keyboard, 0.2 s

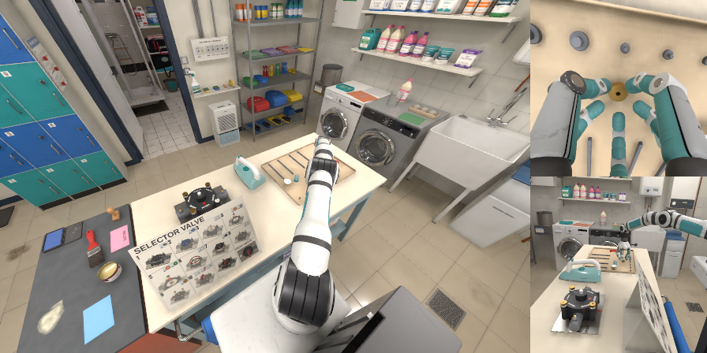R 306 814 820, 0 100 -1, -98 1 21, 39, tips 0 -27 146, 26 -9 146, 16 22 146, -16 22 147, -26 -9 147. Base. Head -33 44. Camera 856, 0 70 71, 100 0 0

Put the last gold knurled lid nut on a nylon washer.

> f13
